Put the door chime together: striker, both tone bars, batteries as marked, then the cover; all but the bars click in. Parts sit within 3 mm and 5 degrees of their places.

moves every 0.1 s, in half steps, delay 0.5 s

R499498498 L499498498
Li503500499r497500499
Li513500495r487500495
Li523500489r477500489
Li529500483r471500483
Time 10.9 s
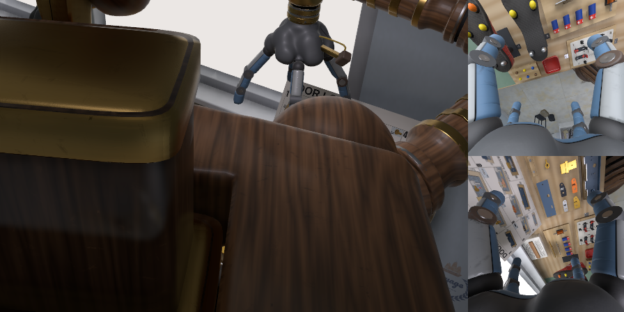C537 R537649491500600500400500509195t500390679i609500679m500609679r391500679e618592426 L414657524500600500600500491195t500610679i610500679m500390679r390500679e335602457

Li522500484r478500484
Li511500491r489500491
Li505500496r495500496
hold
Li506500495r494500495
L501492497t500494500m500506500
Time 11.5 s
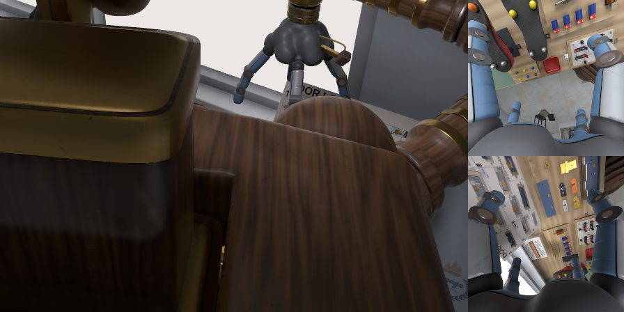C537 R537649491500600500400500509195t500390679i609500679m500609679r391500679e618592426 L414657524500600500600500491195t500610679i638500665m500390679r362500665e335602457

L501480496t500488500m500512500
L499474496t500489500m500511500
L499478498t500491500m500511500
L499486498t500494500m500511500
Lt500495500m500511500
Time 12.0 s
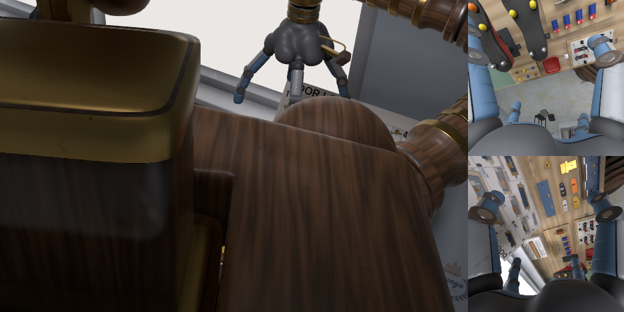C537 R537649491500600500400500509195t500390679i609500679m500609679r391500679e618592426 L414657524500600500600500491195t500609679i644500659m500391679r355500659e335602457

Lt500495500m500511500
L501498497t500493500m500511500
Lt500492500m500511500
Lt500492500m500511500
Lt500492500m500511500
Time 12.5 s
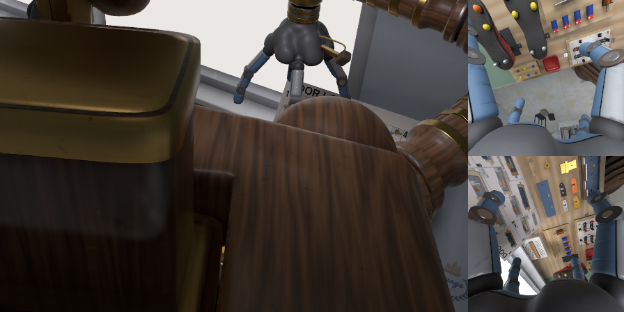C537 R537649491500600500400500509195t500390679i609500679m500609679r391500679e618592426 L414652524500600500600500491161t500592679i646500657m500412679r354500657e336599457

L499496496t500492500m500512500
Lt500492500m500512500
Lt500492500m500512500
Lt500491500m500512500
Lt500489500m500513500
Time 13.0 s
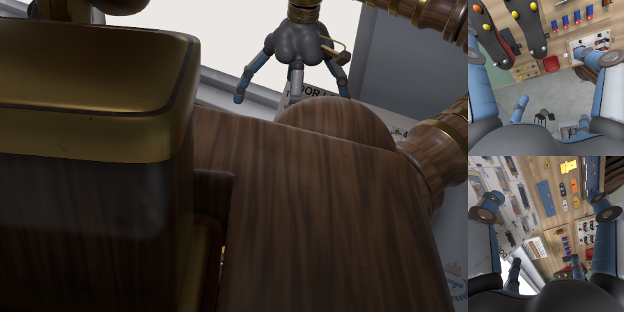C537 R537649491500600500400500509195t500390679i609500679m500609679r391500679e618592426 L414652524500600500600500491132t500580679i646500657m500428679r354500657e336599457

Lt500488500m500513500
Lt500488500m500513500 B500500499
Lt500487500m500513500 B498503493
Lt500487500m500506500 B494508482
Lt500487499m500506499 B489514469
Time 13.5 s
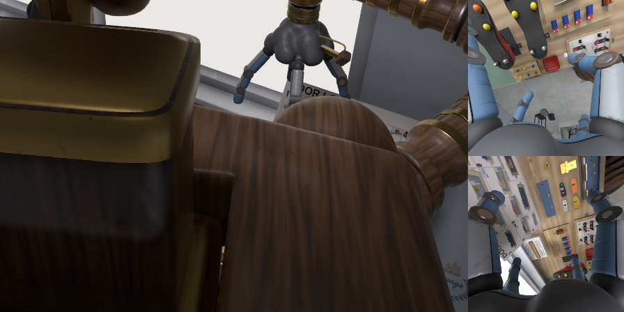C537 R537649491500600500400500509195t500390679i609500679m500609679r391500679e618592426 L414652524500600500600500491103t500568679i646500657m500445679r354500657e336599457

Lt500487499 B486519458
Lt500495498i499500500m500509497r501500501 B483523448
Lt500483492i497500503m500530486r504500503 B481526440
Lt500497501i501500499m500500501r501500500 B479529433
Lt500502503i501500499m500491504r499500499 B478531428
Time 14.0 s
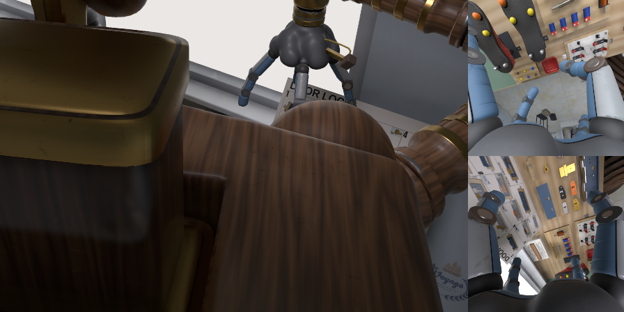C537 R540649487500600499401500513195t500390679i609500679m500609679r391500679e618592422 L419652525500600500599500487066t500547679i646500657m500461679r354500657e337599459

Lt500506503m500489505 B477533425
Lt500501501i503500497m500494502 B477533425
Lm500497501 B478532427
B479530431
B480528436
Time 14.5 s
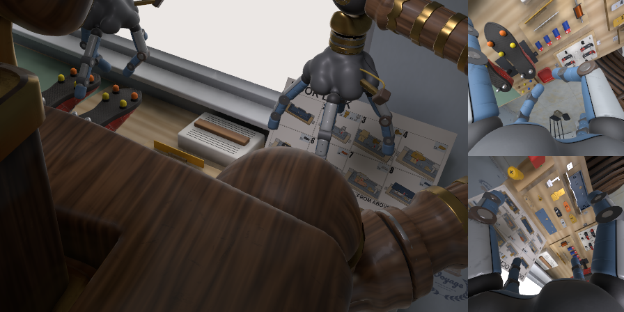C537 R554649459500600500406500535195t500390679i609500679m500609679r391500679e616592381 L444652523500600500594500465037t500532677i645500659m500476675r356500659e349599476

B482524444
B485520453
B489516464
B492511475
B496505487
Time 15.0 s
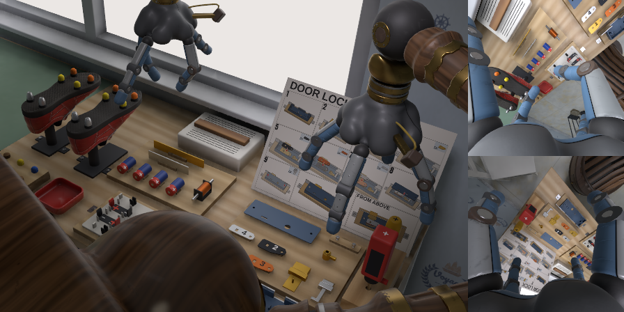C537 R562649418500600500421500561195t500390679i609500679m500609679r391500679e595592320 L476652512500600500579500439050t500535679i644500660m500466679r354500658e374599497

hold
hold
hold
hold
hold
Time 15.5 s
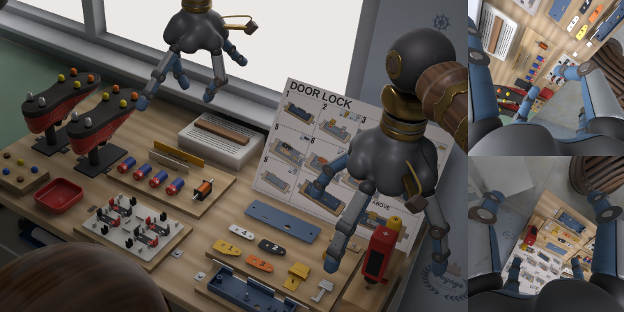C537 R561649401500600500429500571195t500390679i609500679m500609679r391500679e582592299 L488652505500600500571500430050t500535679i644500660m500466679r354500658e385599503

R497498497
hold
hold
L500502500
L506524506500496500500
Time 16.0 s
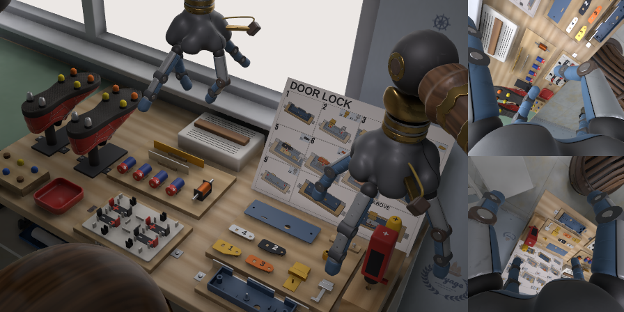C537 R562649401500600500429500571195t500390679i609500679m500609679r391500679e583592299 L488652505500600500571500430050t500535679i644500660m500466679r354500658e385599503

L511550515502492499500
L511574513502490499500
L507588508501488497500e504548505
L503596503501486497500e501548504
L501594502504486499500e499548503
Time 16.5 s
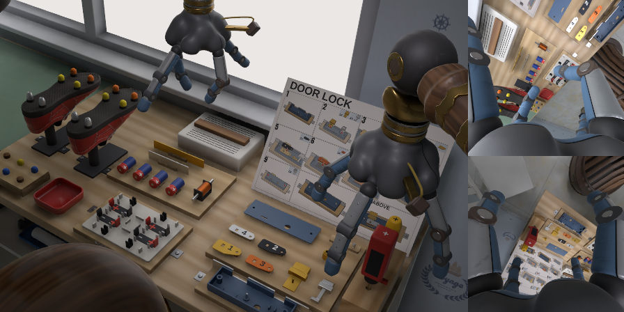C537 R562649400500600500429500570195t500390679i609500679m500609679r391500679e583592299 L489654506500600500572500431050t500535679i644500660m500466679r354500658e385601503

L500594500503486497500e503554503
Re501502504 L500594500501486497500e502556499
L500594500501486497500e504556499
L500592500503488497500e508554498
L498574501e503546497
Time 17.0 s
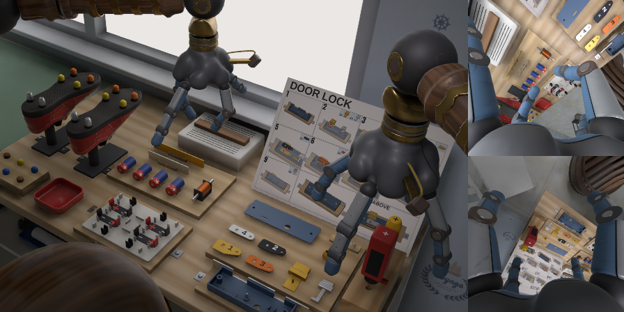C537 R562649401500600500429500570195t500390679i609500679m500609679r391500679e582592299 L491679509500600501580501440050t500535679i644500660m500466679r354500658e386613504

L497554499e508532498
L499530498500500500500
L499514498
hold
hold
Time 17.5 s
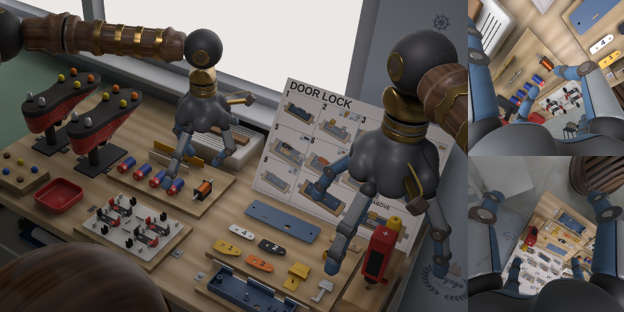C537 R562649401500600500429500570195t500390679i609500679m500609679r391500679e583592299 L491704509502600503586500449050t500535679i644500660m500466679r354500658e386627504

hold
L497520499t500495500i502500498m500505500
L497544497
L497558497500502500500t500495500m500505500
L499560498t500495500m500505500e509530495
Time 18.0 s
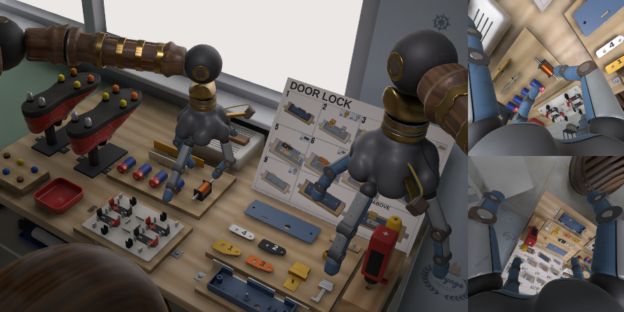C537 R562649401500600500429500570195t500390679i609500679m500609679r391500679e582592299 L491709509501600503586500449050t500535679i644500660m500466679r354500658e386629504

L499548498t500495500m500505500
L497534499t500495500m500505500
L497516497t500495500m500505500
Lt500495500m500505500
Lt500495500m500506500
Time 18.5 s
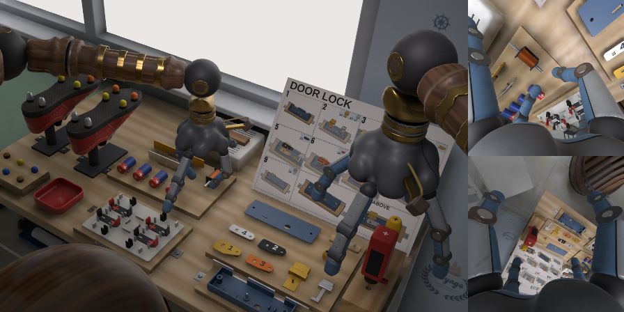C537 R562649401500600500429500570195t500390679i609500679m500609679r391500679e582592299 L491719509501600502586500448039t500530679i643500661m500471679r354500658e386635503

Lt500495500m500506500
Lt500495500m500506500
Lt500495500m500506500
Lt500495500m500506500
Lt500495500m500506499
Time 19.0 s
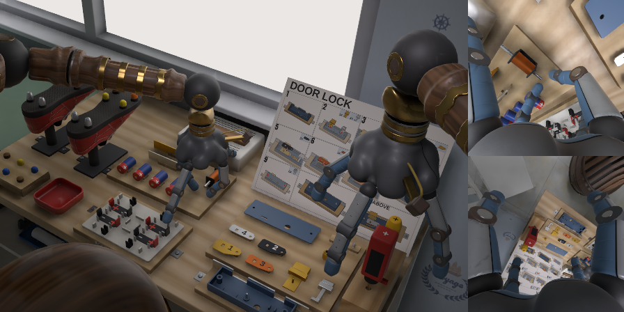C537 R562649401500600500429500570195t500390679i609500679m500609679r391500679e583592299 L491725509502600503586500448022t500521679i643500660m500479679r354500658e386638502

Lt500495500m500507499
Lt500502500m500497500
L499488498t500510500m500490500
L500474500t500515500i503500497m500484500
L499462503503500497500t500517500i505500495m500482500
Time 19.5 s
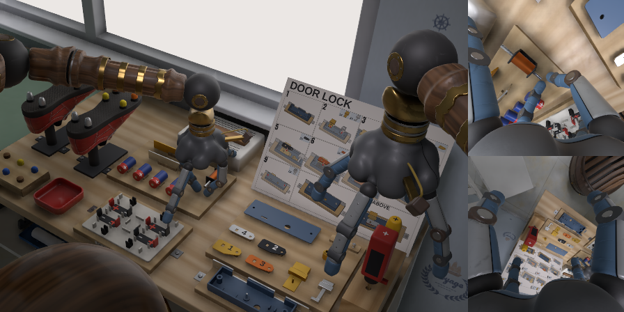C537 R562649401500600500429500570195t500390679i609500679m500609679r391500679e583592299 L491725509502600503586500448005t500512679i643500660m500488679r354500658e386639502

L502458506505500496500t500515500i505500496m500484500e499476504
L510462520509500495500t500509500i503500497e506474505
L519470532511500494500i502500498
L520482538511500494500
L518494536509500495500
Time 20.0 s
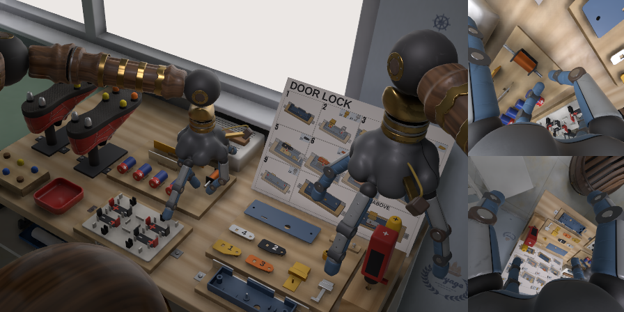C537 R562649401500600500429500570195t500390679i609500679m500609679r391500679e582592299 L491721509502600504586500448030t500526679i643500661m500476679r354500658e386637502

L515498529507500496500
L510498520505500496500
L506498511
L502498506
hold
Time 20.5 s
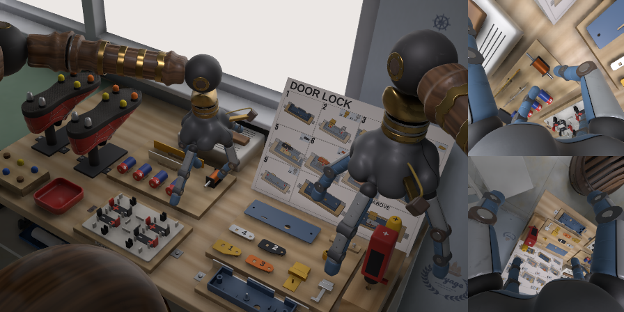C537 R562649401500600500429500570195t500390679i609500679m500609679r391500679e582592299 L496714518507599512586501448049t500535679i646500658m500466679r354500658e387632503

hold
L497498499
hold
L497500499t500497500m500502500
L499514498t500495500m500505500e504504499
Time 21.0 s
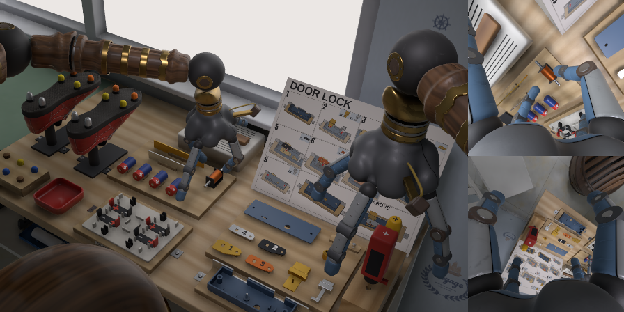C537 R562649401500600500429500570195t500390679i609500679m500609679r391500679e582592299 L498714522508599514586500448049t500535679i646500658m500466679r354500658e388633503

L499528498t500495500e508512498
L499536498t500495500m500505500e505520496
L497538499t500495500m500505500e507524496
L497532499t500495500m500505500e505520496
L499522498t500495500m500505500
L499510498t500495500m500505500
Lt500494500m500505500
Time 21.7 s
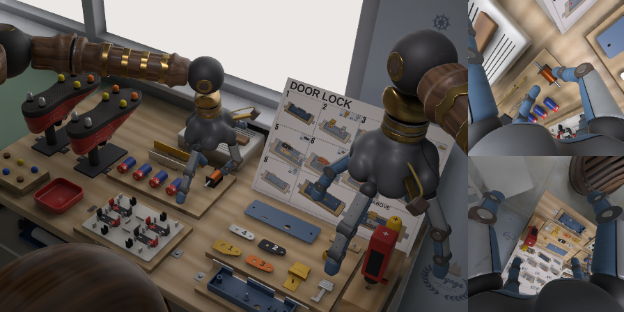C537 R562649401500600500429500571195t500390679i609500679m500609679r391500679e583592299 L498719522508599515586500448040t500530679i646500658m500470679r354500658e388635503

Lt500494500m500505500
Lt500494500m500505500
Lt500496498i499500501m500506497
Lt500490493i494500505m500517490r505500504
L497496499t500484489i493500506m500526483r507500506
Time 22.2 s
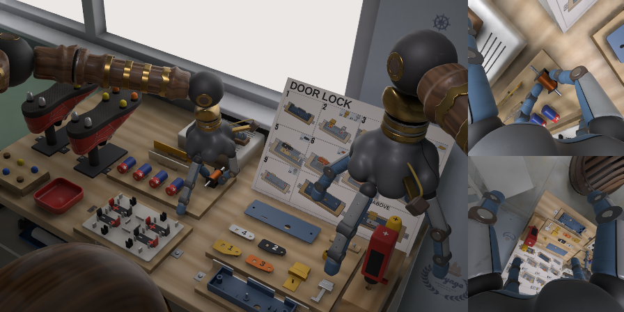C537 R562649401500600500429500570195t500390679i609500679m500609679r391500679e582592299 L498725522508599515586500448025t500522679i646500658m500477679r354500658e389638502

L499472498t500482489i492500506m500526484r508500506
L496444495501500497500i492500506r508500506
L482426483501500496500i492500506r508500506e475464506
L462422468501502496500i492500505r508500505e453462504
L442442451500502494500i492500505r508500505e430476499
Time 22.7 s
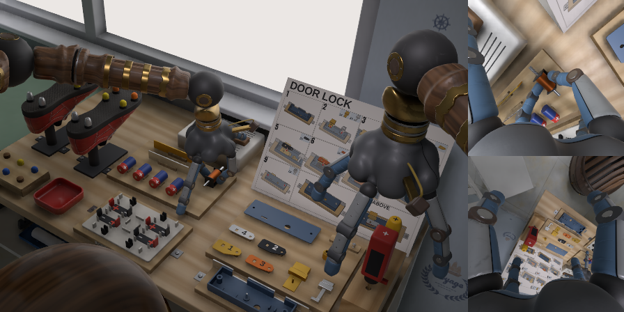C537 R562649401500600500429500570195t500390679i609500679m500609679r391500679e582592299 L498725522508599515586500448018t500518679i643500660m500480679r357500660e389638502

L428466437499500490500i492500505r508500505e415498491
L421482431501500489500i492500505r508500505e407506485
L421490429501502489500i491500505r509500505e405512480
L421496429499502490500e405518473
L421498429499500490500e404520468
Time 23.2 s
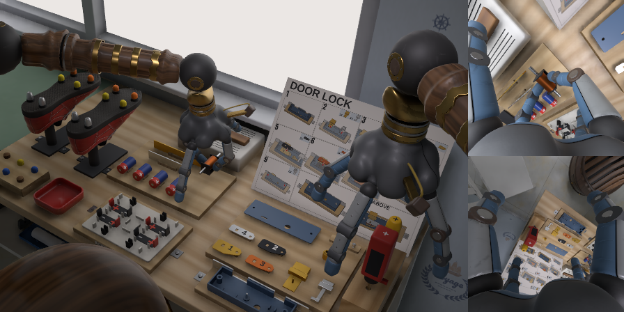C537 R562649401500600500429500570195t500390679i609500679m500609679r391500679e582592299 L492709517512598516585498447017t500518678i630500669m500481678r370500669e377630503

L420502427499500490500i498500501r503500501e408520462
L420508427499502492500e409520458
L424518432499502492500e415526451
L433530440499500492500
L456540460e449562453
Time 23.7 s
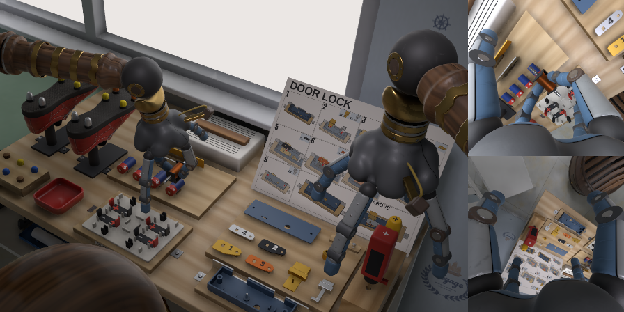C537 R562649401500600500429500570195t500390679i609500679m500609679r391500679e583592299 L473706500521596517584491447017t500517678i619500676m500481678r381500676e354632498

L479542481e483568468
L494532494e499548484
L499516496
L499504498
hold
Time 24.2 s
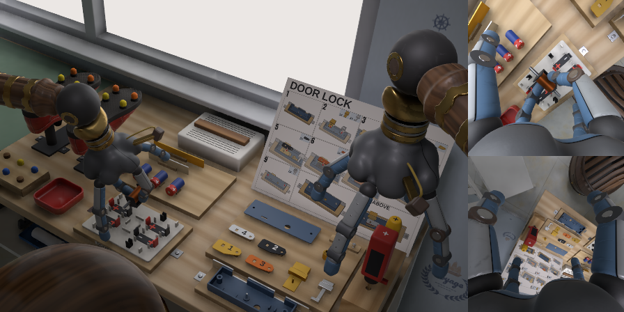C537 R561649401500600500429500570195t500390679i609500679m500609679r391500679e583592299 L453710481531593518583483446017t500517678i618500677m500481678r384500677e328639484

hold
hold
L502516499493500498500t500482489i499500500m500527483r501500500
L504532499489500497500
L502526499t500481488i499500500m500528482
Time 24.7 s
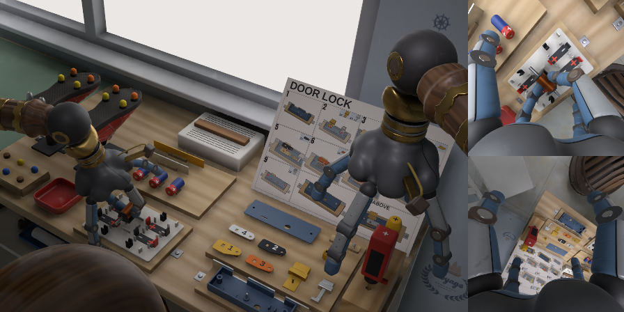C537 R562649401500600500429500570195t500390679i609500679m500609679r391500679e583592300 L450717479531594517583483446017t500517678i618500677m500481678r384500677e325650479

L499516498497500499500i499500500
L497506497
L494504495m499527483
hold
L495502497499500504500m496526484
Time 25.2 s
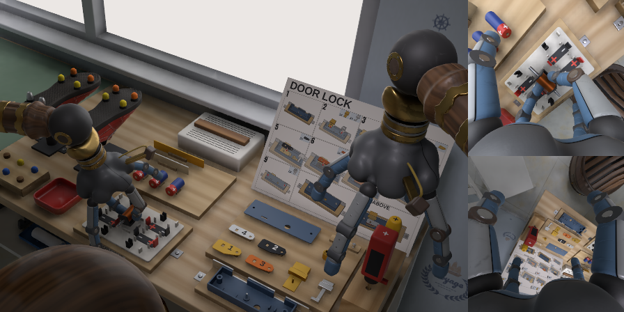C537 R562649401500600500429500570195t500390679i609500679m500609679r391500679e583592300 L451722479532594512582479447017t500517678i616500677m500481678r385500677e324653477

L497504497499500511500
L499504498499500517500e544480539
L502504499498498520500
L504506499496498520500
L506506498498500520500
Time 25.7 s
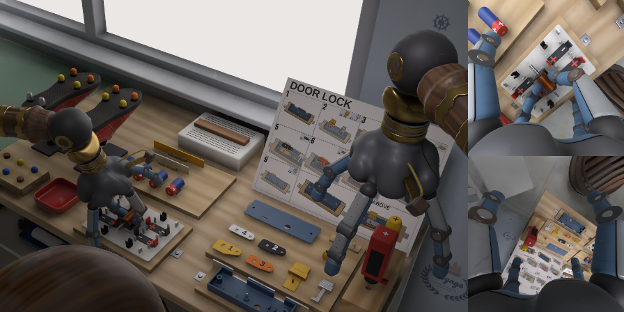C537 R562649400500600500429500571195t500390679i609500679m500609679r391500679e583592299 L450723479532594512582479447017t500518679i615500677m503482677r385500677e325653477

L504508499499500517500
L502508499499500509500
hold
L499506496t500479488m497524485
hold
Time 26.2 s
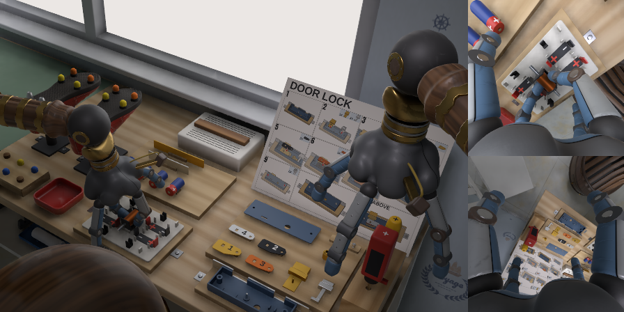C537 R562649401500600500429500570195t500390679i609500679m500609679r391500679e583592300 L451723479517598510585491448017t500519679i615500677m501482677r385500677e338649487

Lt500484491m498519489
Lt500494497m499507497
Lt500501500m500500501
Lt500501500m500499500
L499506498t500501499m500498500
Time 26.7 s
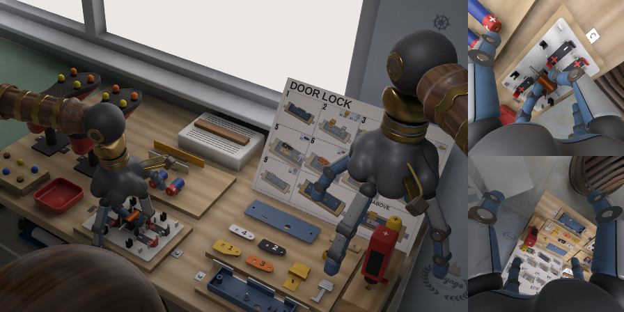C537 R562649401500600500429500570195t500390679i609500679m500609679r391500679e583592300 L452724479511599510585496448017t500519679i615500677m501482677r385500677e341648489

hold
Li502500499m499497502r498500499
Lm499496502
Lt500499499
L499500498m499495503
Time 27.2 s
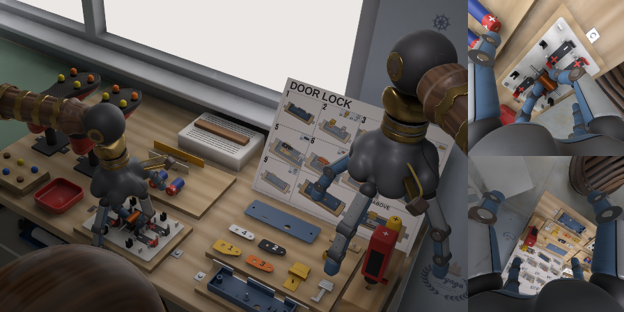C537 R562649401500600500429500570195t500390679i609500679m500609679r391500679e583592300 L451724479510599510585496448020t500522680i615500677m501482677r385500677e342648489

L499496498498500501500
L500482500494500506500m499495503e519484513
L503470501491500511500e533470523
L503464501488500514500i509500496m500501500r491500496
L503466501488508514500i518500490m500501500r482500490
L502478499494542508500i520500488r480500488
L499492498499578503500t500501500i516500489r483500488e514466512
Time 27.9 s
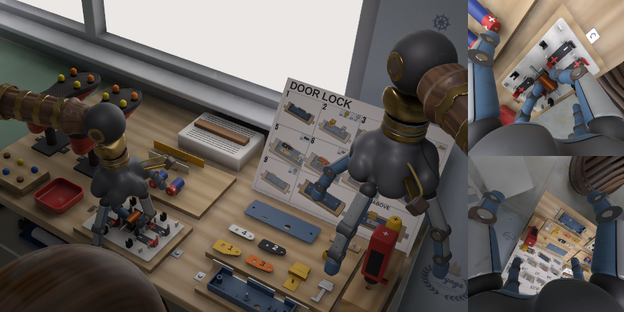C537 R562649401500600500429500571195t500390679i609500679m500609679r391500679e583592299 L451723479509599508585496448024t500522679i617500676m500479678r383500676e343647491

L499498498500594500500i511500491m500499500r489500492e510460512
L500498500500596500500i507500494r493500494
L499498498500596500500i505500496r496500497
L497500499500596500500r498500498e506472506
L497500499500596500500r499500499
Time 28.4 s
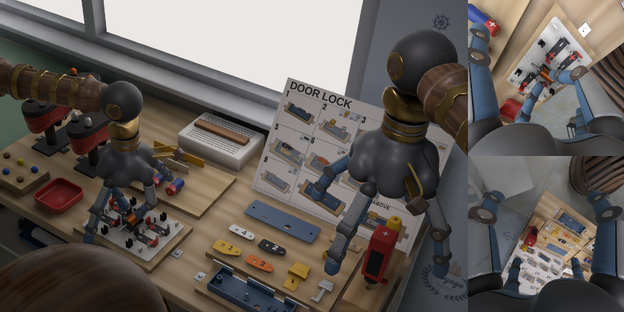C537 R562649401500600500429500570195t500390679i609500679m500609679r391500679e583592300 L452716479500600500577500437024t500522678i633500668m500478679r367500667e349640495

L499498498500594500500e511468507
L499502498500570500500r496500496
L499508498500530500500r495500496
L499512498
L499514498r497500497
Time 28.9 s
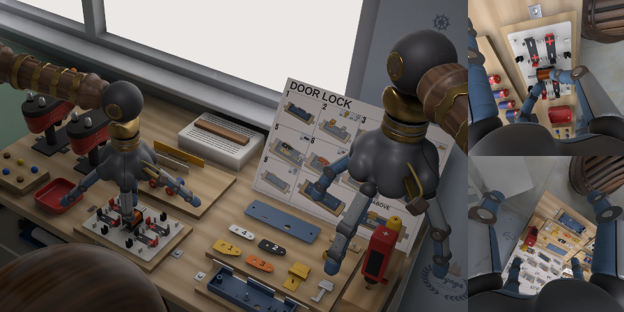C537 R562649401500600500429500571195t500390679i609500679m500609679r391500679e583592299 L452716479500600500496500400026t500523678i646500657m500477679r354500657e351630497

L499516498r500500499
L497522499t500497499m500504499r502500501
L497528499t500491496i496500503m500511495r506500505
L497534499t500485492i493500506m500521489
L500532500t500482490i492500506m500525485r508500506
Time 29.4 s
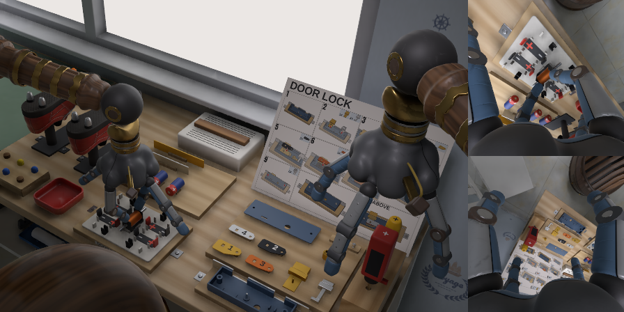C537 R562649401500600500429500570195t500390679i609500679m500609679r391500679e583592299 L452718479500600501448500415026t500523678i646500658m500478678r354500658e352626498

Lt500487494i492500506m500516490r508500506
Lt500491496i492500506m500505497r508500506
Lt500494498i492500505m500500501r508500505
Lt500510507i511500491m500478513r490500492
L507502515t500510507m500477513r488500491
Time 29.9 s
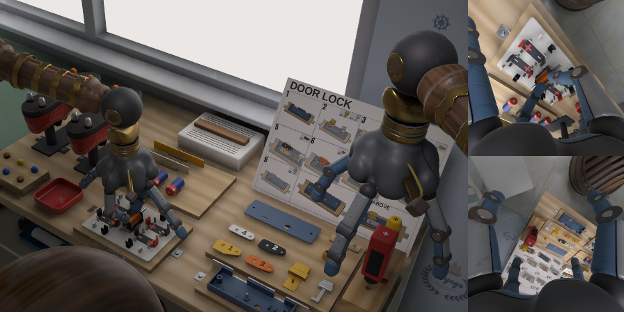C537 R561649400500600500429500570195t500390679i609500679m500609679r391500679e583592300 L451720478499600499448499415003t500515673i641500662m500493670r359500662e352628498

L507472515t500509507r490500493e496480501
L510450524t500505502m500489504r495500496e503464503
L521436546504500501500t500498498m500496501r497500497e518452509
L531446566505500503500t500497499
L540466580505498503500
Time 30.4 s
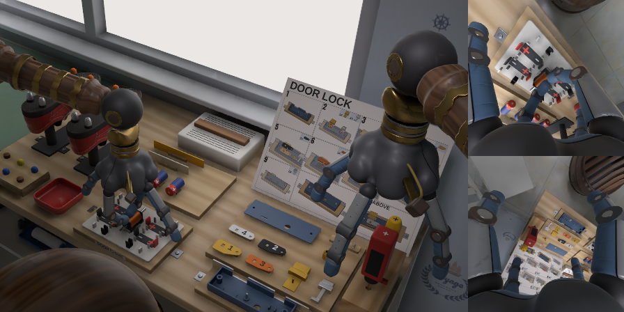C537 R562649400500600500429500570195t500390679i609500679m500609679r391500679e583592300 L451719478498600499448498415010t500519675i638500664m500490673r363500664e352628498

L548484585506500505500r499500500
L554492586506500505500e568488516
L560494582508500504500e576488516
L559496580508500504500m500501500e580496512
L555502581508500504500e574502510
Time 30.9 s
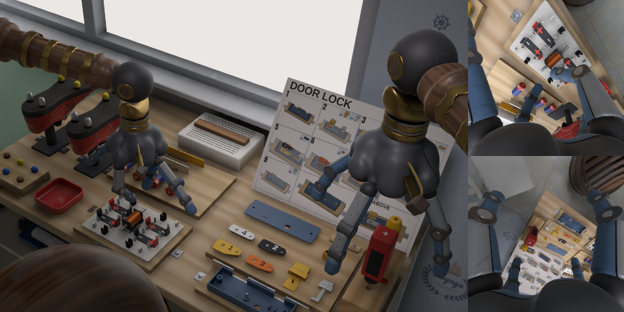C537 R562648400500600500429500571195t500390679i609500679m500609679r391500679e582592299 L458707491498600502448500415028t500524679i645500658m500476679r355500657e358619500

L550508585508500504500e575510505
L539518588508500504500e568512503
L524530589507500502500
L508532577506500500500
L496532560504500501500
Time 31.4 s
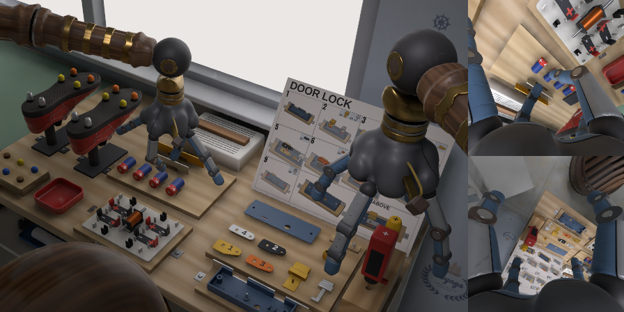C537 R562649401500600500429500570195t500390679i609500679m500609679r391500679e582592299 L473706515493600506448501415027t500523679i645500658m500476679r354500657e377617504

L492522540
L495510518
L499504504
hold
hold
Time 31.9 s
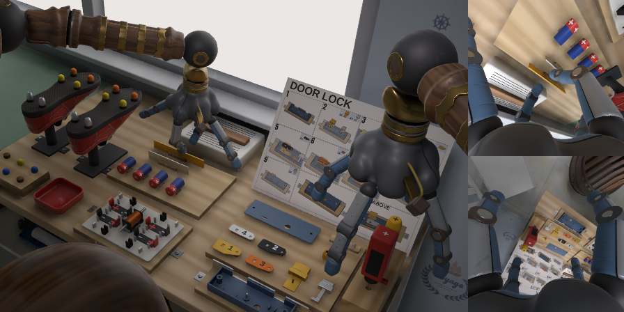C537 R562649401500600500429500570195t500390679i609500679m500609679r391500679e582592299 L480712539490599509448502415027t500523679i645500658m500477679r354500658e389622504

hold
L497500499m500501500
L497512499t500495500m500505500
L497526499e515514500
L497532499t500495500m500506500
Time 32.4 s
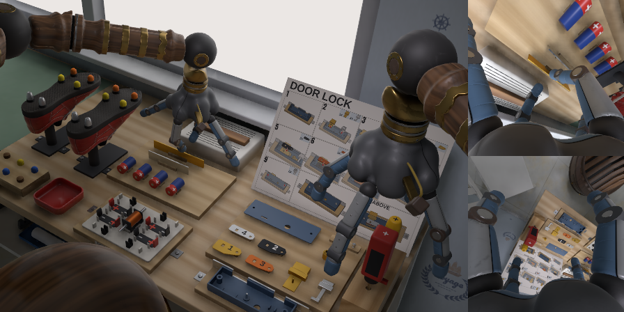C537 R562649401500600500429500571195t500390679i609500679m500609679r391500679e582592299 L480715543490599510448503415027t500523679i645500658m500477679r354500658e389623504

L499532498t500495500m500506500
L499528496t500495500m500506500
L499520496t500495500m500506500
L497508499t500495500m500506500
Lt500495500m500506499
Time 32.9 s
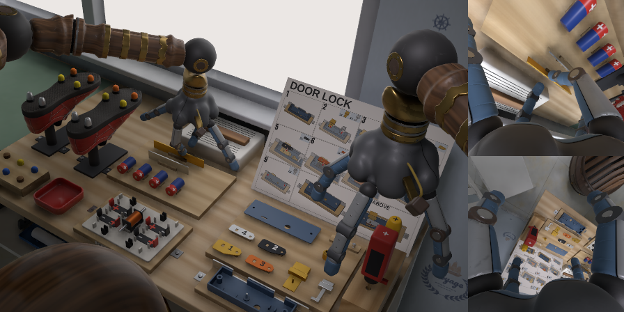C537 R562649401500600500429500571195t500390679i609500679m500609679r391500679e582592299 L479720543490599510448503415017t500518679i645500658m500482679r354500658e390625504

Lt500495500m500506499
Lt500496497m500508495
L499494498t500487491i495500505m500521486r503500503
L499490498500498500500t500479484i492500506m500532475r507500506
L499482496t500477483m500534473r509500508
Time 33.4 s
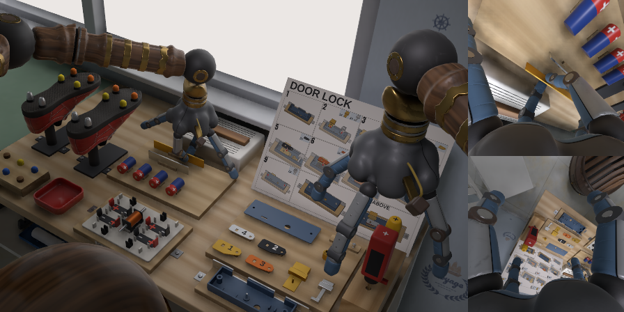C537 R562649401500600500429500570195t500390679i609500679m500609679r391500679e582592299 L479725543490599510448503415001t500511679i645500658m500490680r354500658e390628504

L499478496i491500507r508500506
L499482498i495500504r508500506
L499490498i497500502r507500505
hold
hold
